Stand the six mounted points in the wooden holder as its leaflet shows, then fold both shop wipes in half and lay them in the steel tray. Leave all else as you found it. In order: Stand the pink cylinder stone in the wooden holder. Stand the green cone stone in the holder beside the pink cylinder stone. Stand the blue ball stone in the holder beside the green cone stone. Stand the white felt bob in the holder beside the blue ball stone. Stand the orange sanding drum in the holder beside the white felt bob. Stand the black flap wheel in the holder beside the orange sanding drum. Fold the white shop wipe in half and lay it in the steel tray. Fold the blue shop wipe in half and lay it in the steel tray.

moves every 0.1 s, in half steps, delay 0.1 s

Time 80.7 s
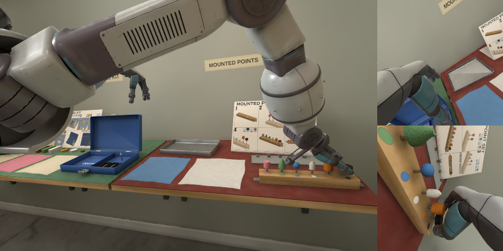C512 R630584416573564475532501595017t522530654i523587656m508548592e530458356 L437511508500600500467500406119t522514652i530370654m506370654e328511502

Rt500467498i505533497m498575541
Rt500478496i505519496
Rt501489497m500525501
Rm500509499
hold
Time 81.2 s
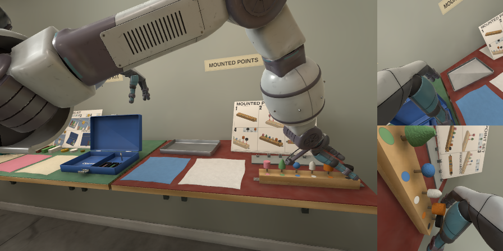C512 R630584416573564475532501595118t521489653i529629654m506626655e530458356 L437511508500600500467500406119t522514652i530370654m506370654e328511502

hold
R500486500501500503500t500509501i500493501m500496500 L505506498t500497501i500503501m500504500e500494500
R500468500t500513502i500490501m500492500 L511512494t500494501i500507501m500507500e499486502
R499440502501500507500t500515501i500488501m500489500 L520518489t500490501i500510501m500510500e501478503
R492424503503500512500t500512500i500489500m500489500 L526526486t500489500i500510500m500511500e503472503
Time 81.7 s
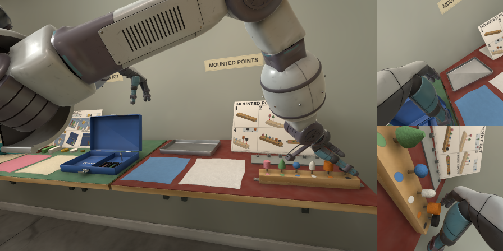C512 R630580416572565475532501595106t522496653i529621655m506624654e529456355 L439513507500600500467500406113t522509653i530376655m506375654e328509502

R469416515507500519500t500511500i500489500m500489500 L535536481t500489500i500510500m500511500e507462503
R443428524508502526500t499506500i500489500m500489500 L544546476t500490500i500510500m500511500e512456503
R423448538509502528500t500506500i500496500m500489500 L551550475t500489500i500510500m500511500e520454500
R412468543510502531500t500504500i500495500m500495500 L554552474t500494500i500504500m500505500e532472497
R415488542508502530500t500501500i501500500m500500501 L557556471t500495500i500504500m500505500e545504494
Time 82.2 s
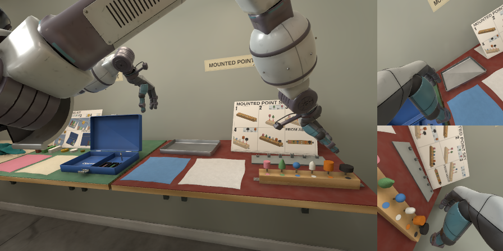C512 R616562423557580481532500595077t521509653i529607655m506607654e521437355 L449523501500600500467500406080t522492653i530392655m506392654e331499503

R421498539507502527500t500504500i500496500m500499500 L560560470t500498500i500501500m500501500e549506494
R415504542508500526500t500501500i500499500 L559556472t500491500i500506500m500503500e547488493
R402506546509500528500t500503500i500498500 L554552472500502500500t500498500i500501500e546496490
R397506548509502528500t500499500m500498500 L552548473t500497500i500502500e547514488
R396510549509502528500 L550550472t499503500e548526487
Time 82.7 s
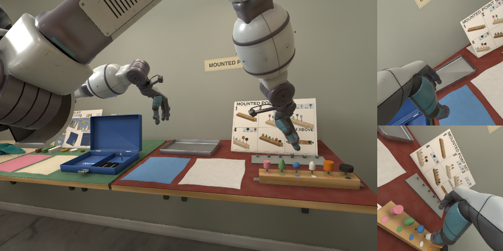C512 R594562434538592487532500595072t522512653i530604655m506606654e515428359 L463537494500600500467500406070t522486653i530396655m506395654e344498501

R396516549510500526500t500499500 L549550474e548528487
R398516550508500526500 L551550475e546526486
R397520548506500525500 L549550474t500501500e547526484
R399518548507500523500 L551546475e546524481
R411520541507502519500 L557558471e555530477
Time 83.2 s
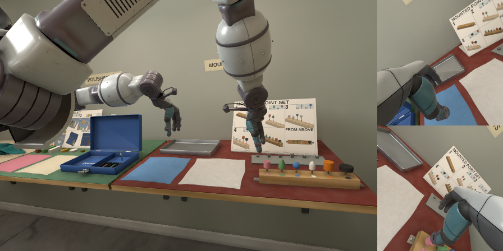C512 R563567449514599495533500594072t522512653i530604655m506604654e513426363 L478552486499600500466499406072t521488653i530396655m506396654e357504496

R428518533506502516500 L569570465501502498500e564536470
R442516526505500513500 L572572463e567538464
R452512524506500511500 L567562464e560532464
R464510517503500508500 L549548474e546524472
R478504510502500505500 L529530485
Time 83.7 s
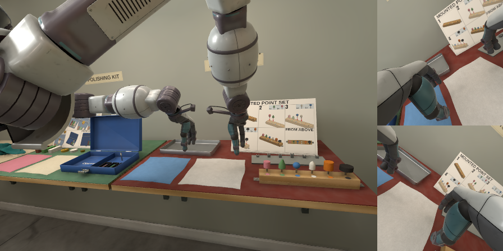C512 R545571458502600500535500594072t522512653i530604655m506604654e515428364 L495569477499600500466499406072t521488653i530396655m506396654e373513488

R489500506 L511512496
hold
L500500500
hold
hold
